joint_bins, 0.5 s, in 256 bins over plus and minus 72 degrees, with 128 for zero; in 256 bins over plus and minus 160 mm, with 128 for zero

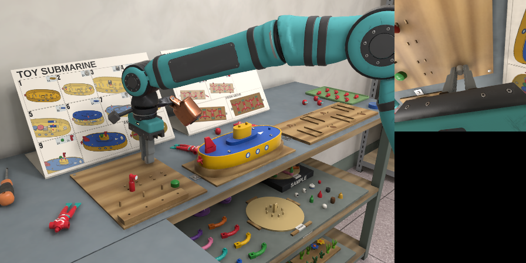R joints -5 21 86 0 72 113, 856 73 20, 0 0 -100, 95 -31 0, 16. Base. Camera 255 755 460, 50 -78 -38, -84 -54 -1

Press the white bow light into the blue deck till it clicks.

133 121 127 128 138 123 0 128 128 128
